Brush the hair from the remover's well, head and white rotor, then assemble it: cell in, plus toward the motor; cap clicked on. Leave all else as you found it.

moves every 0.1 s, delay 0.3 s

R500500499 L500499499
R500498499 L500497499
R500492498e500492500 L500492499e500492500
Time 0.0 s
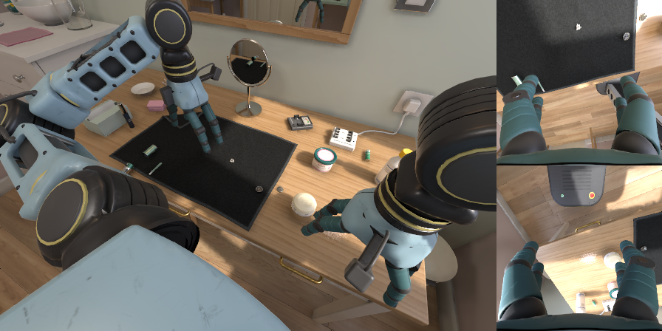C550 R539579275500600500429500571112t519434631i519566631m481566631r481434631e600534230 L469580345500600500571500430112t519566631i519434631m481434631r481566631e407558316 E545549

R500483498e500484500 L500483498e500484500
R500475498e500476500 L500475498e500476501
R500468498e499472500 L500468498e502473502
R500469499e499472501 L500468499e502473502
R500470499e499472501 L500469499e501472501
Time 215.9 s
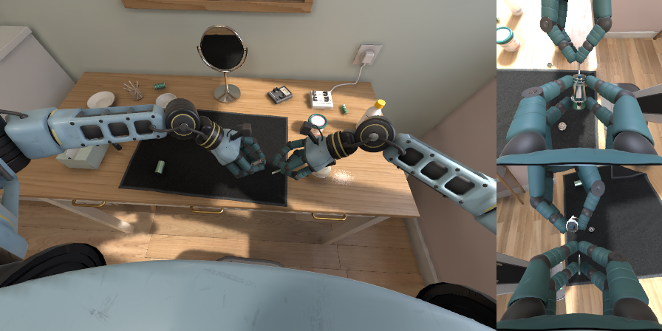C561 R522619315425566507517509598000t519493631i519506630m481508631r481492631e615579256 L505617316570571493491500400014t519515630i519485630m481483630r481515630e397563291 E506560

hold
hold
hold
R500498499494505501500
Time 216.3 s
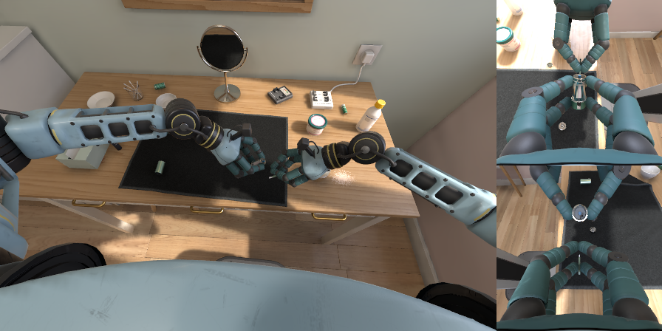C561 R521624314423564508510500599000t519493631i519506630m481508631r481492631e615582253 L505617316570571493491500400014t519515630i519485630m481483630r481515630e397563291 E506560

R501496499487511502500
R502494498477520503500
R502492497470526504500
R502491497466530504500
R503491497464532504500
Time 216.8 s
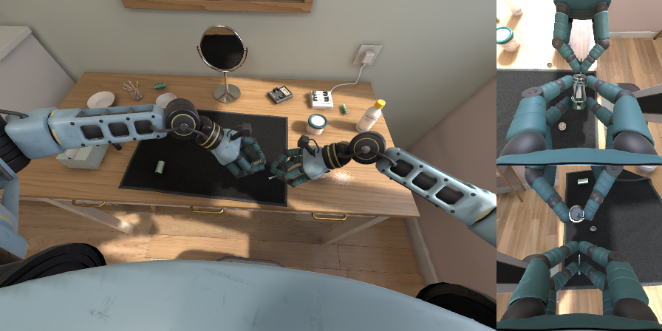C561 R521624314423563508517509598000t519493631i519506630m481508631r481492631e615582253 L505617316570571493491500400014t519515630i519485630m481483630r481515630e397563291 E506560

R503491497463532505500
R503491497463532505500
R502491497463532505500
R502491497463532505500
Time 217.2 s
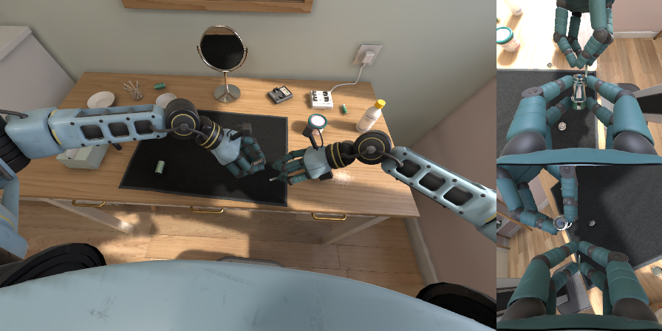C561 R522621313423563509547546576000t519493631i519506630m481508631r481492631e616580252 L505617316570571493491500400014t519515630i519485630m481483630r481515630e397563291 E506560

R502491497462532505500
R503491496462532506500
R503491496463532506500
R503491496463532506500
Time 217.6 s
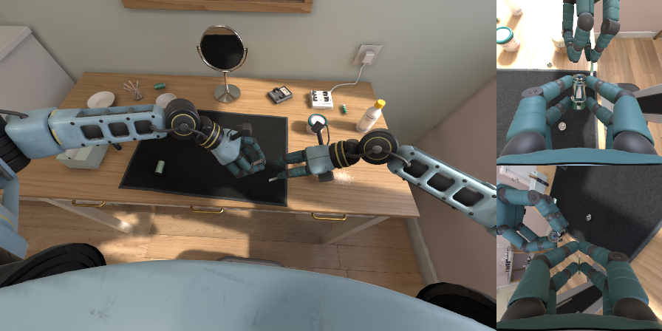C561 R523618312423563511564574521000t519493631i519506630m481508631r481492631e618577251 L505617316570571493491500400014t519515630i519485630m481483630r481515630e397563291 E506560

R502490497463532506500
R502490497463532506500
R502491497463532506500
R503491497463532506500
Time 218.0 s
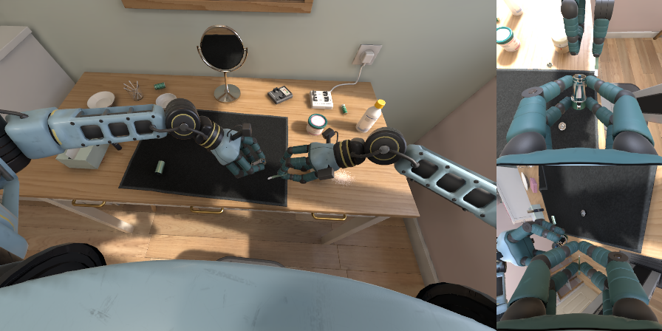C561 R524615311423563512558576472000t519493631i519506630m481508631r481492631e619576250 L505617316570571493491500400014t519515630i519485630m481483630r481515630e397563291 E506560

R503491497463532507500
R502491497465530506500
R501494497475521505500
R501497498486511502500 Lt500485494i500526487m500531483
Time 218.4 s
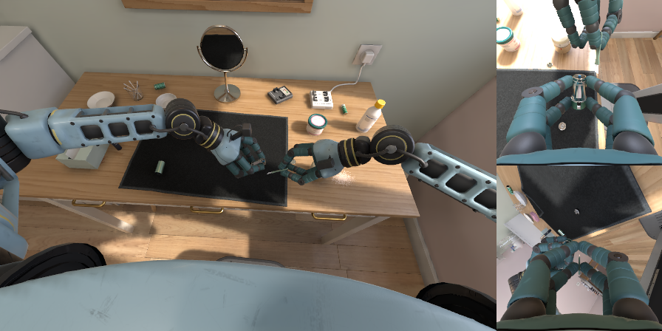C561 R525612311424563514533557425000t519493631i519506630m481508631r481492631e620573249 L505617316570571493491500400014t519515630i519485630m481483630r481515630e397563291 E506560

R500499499495504501500
hold
hold
R500499499500500500500
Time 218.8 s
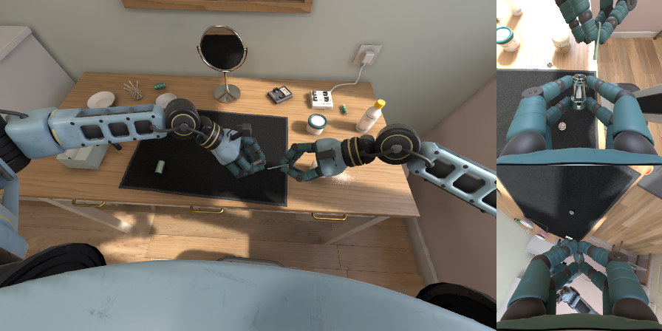C561 R526610310424563514511535407000t519493631i519506630m481508631r481492631e621571248 L505617316570571493491500400014t519515630i519485630m481483630r481515630e397563291 E506560

R500498498493506501500
R501495498482516504500
R502493497472524506500
R502491497466529507500e504491498
R502491497464531508500e504490498
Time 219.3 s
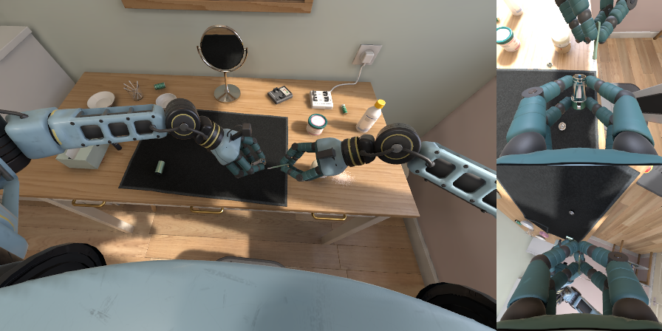C561 R526610310424563514509532406000t519493631i519506630m481508631r481492631e621571248 L505617316570571493491500400014t519515630i519485630m481483630r481515630e397563291 E506560

R502491497463532508500
R502493497463532508500
R501494497463532507500
R497498497469527506500
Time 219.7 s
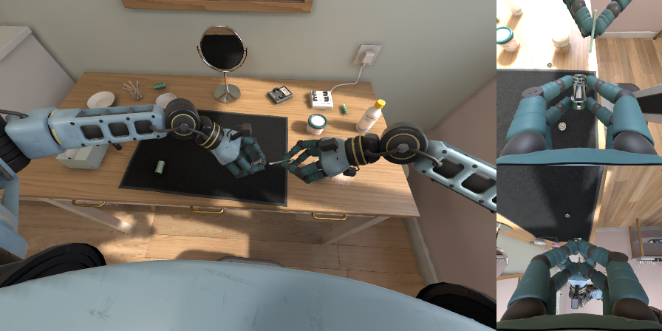C561 R526608310423562515478498402000t519493631i519506630m481508631r481492631e623569247 L505617316570571493491500400014t519515630i519485630m481483630r481515630e397563291 E506560

R492503498479518504500
R489507500489509503500
R489508500
R492506500
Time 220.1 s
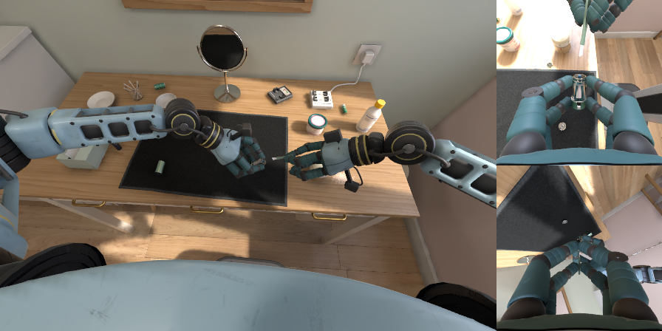C561 R527606309424563517448457426000t519493631i519506630m481508631r481492631e623567246 L505617316570571493491500400014t519515630i519485630m481483630r481515630e397563291 E506560

hold
hold
hold
R499501499
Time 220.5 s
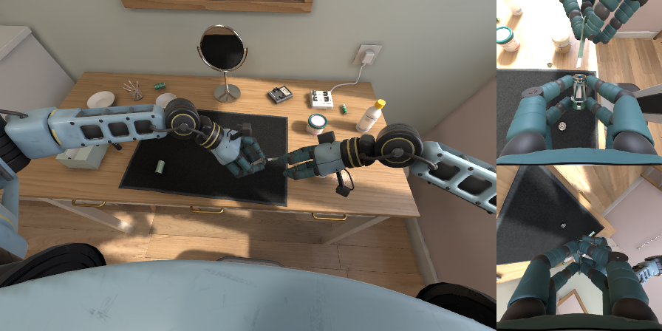C561 R523608309424562517444449435000t519493631i519506630m481508631r481492631e622569249 L505617316570571493491500400014t519515630i519485630m481483630r481515630e397563291 E506560

R499502500
R498503500
R497504500
R496504499
R496503499
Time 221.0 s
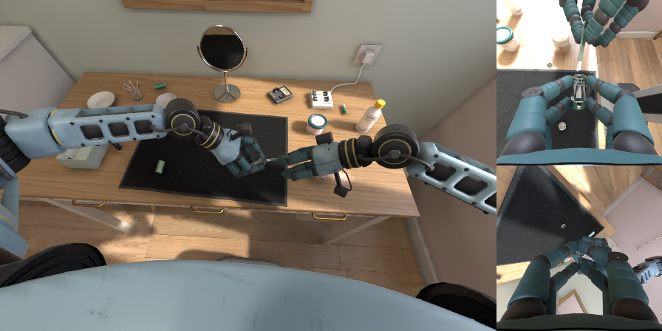C561 R523609309424563517444449435000t519493631i519506630m481508631r481492631e622570249 L505617316570571493491500400014t519515630i519485630m481483630r481515630e397563291 E506560

R497502499
R497502500
hold
hold
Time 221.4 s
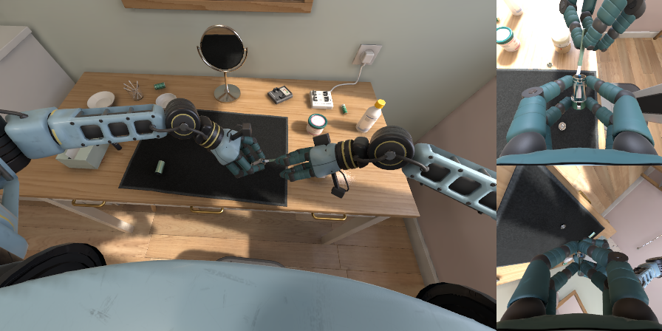C561 R522610310424562517444449435000t519493631i519506630m481508631r481492631e621570250 L505617316570571493491500400014t519515630i519485630m481483630r481515630e397563291 E506560

hold
R499500499500500499500
R498501499
R497501499
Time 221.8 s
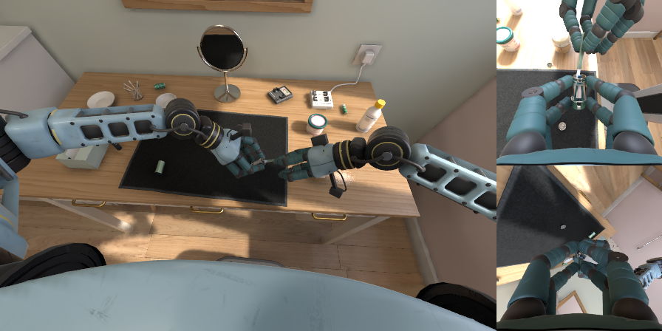C561 R521611310424563517444449435000t519493631i519506630m481508631r481492631e621571250 L505617316570571493491500400014t519515630i519485630m481483630r481515630e397563291 E506560

hold
hold
hold
hold
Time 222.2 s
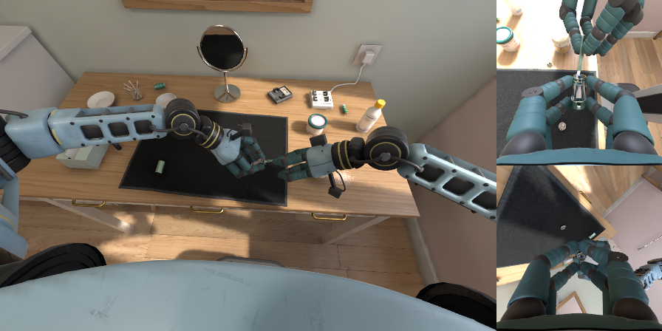C561 R521611310424563517443450435000t519493631i519506630m481508631r481492631e621571251 L505617316570571493491500400014t519515630i519485630m481483630r481515630e397563291 E506560

R499500499
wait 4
R499500498
hold
hold
hold
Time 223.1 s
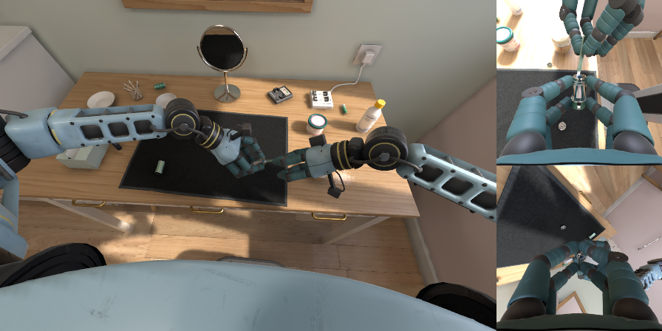C561 R520611310424563517443450435000t519493631i519506630m481508631r481492631e620572251 L505617316570571493491500400014t519515630i519485630m481483630r481515630e397563291 E506560

R495497496485516502500
R492494493469532504500
R488490492456544506500
R488489493457543505500
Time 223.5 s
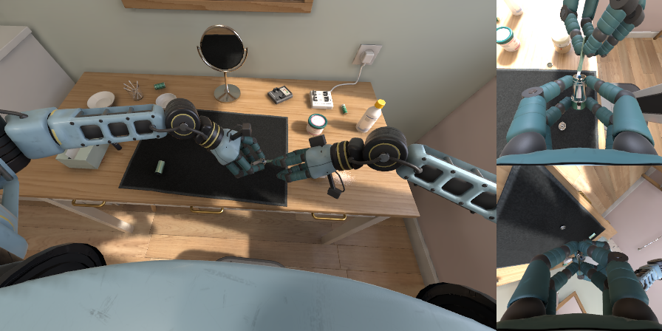C561 R520611309425563518441447439000t519493631i519506630m481508631r481492631e620572251 L505617316570571493491500400014t519515630i519485630m481483630r481515630e397563291 E506560

R495495498482518502500
R503504501513487499500
R510509506538463496500
R512511509549452495500
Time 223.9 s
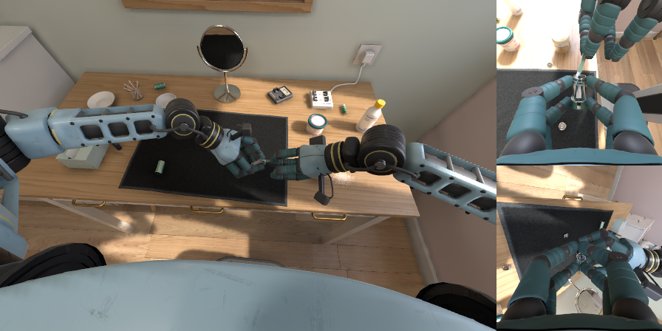C561 R517609307430568521430429493000t519493631i519506630m481508631r481492631e620572253 L505617316570571493491500400014t519515630i519485630m481483630r481515630e397563291 E506560

R511509513553449494500
R509507516554448494500
R505504518554447494500
R503501517549453495500
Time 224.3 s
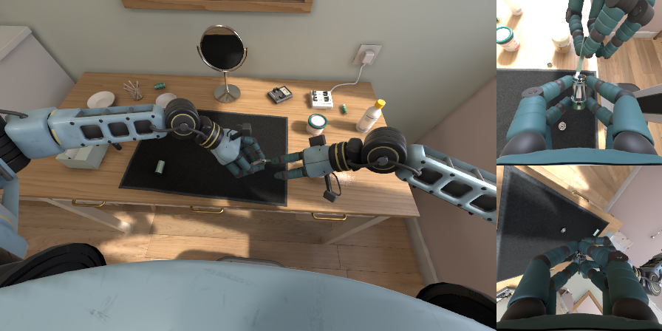C561 R520611310425563518440445442000t519493631i519506630m481508631r481492631e620572251 L505617316570571493491500400014t519515630i519485630m481483630r481515630e397563291 E506560

R500500506520481498500
R498500493487514501500
R496498483461538504500
R494496480451549505500
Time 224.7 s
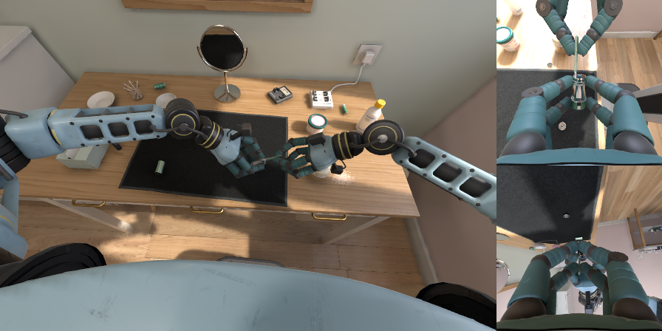C561 R522612315420560509485496401000t519493631i519506630m481508631r481492631e618575253 L505617316570571493491499400014t519515630i519485630m481483630r481515630e397563291 E506560

R491493482448551506500
R489491485447552506500
R487488489447552506500e498497510
R487488492453546506500e494500514
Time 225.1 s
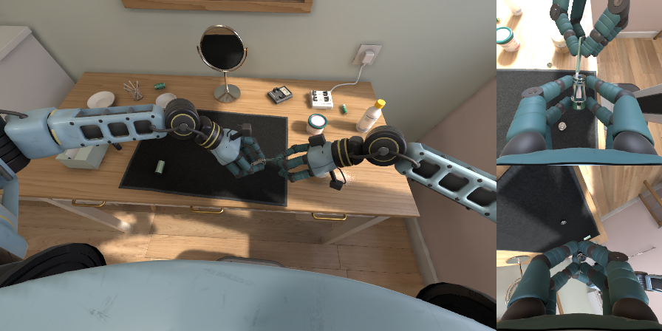C561 R520612310424562517446453431000t519493631i519506630m481508631r481492631e620572251 L505617316570571493491500400014t519515630i519485630m481483630r481515630e397563291 E506560

R495495497481519503500
R503503501513487499500
R510509505537463496500
R512510509549452495500
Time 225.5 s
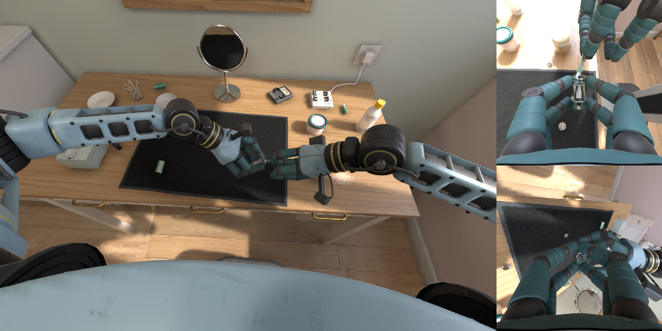C561 R517608308430568521430429495000t519493631i519506630m481508631r481492631e619572254 L505617316570571493491499400014t519515630i519485630m481483630r481515630e397563291 E506560

R511509513553449495500
R509507516554448494500
R506504518554448494500
R503502516549453495500
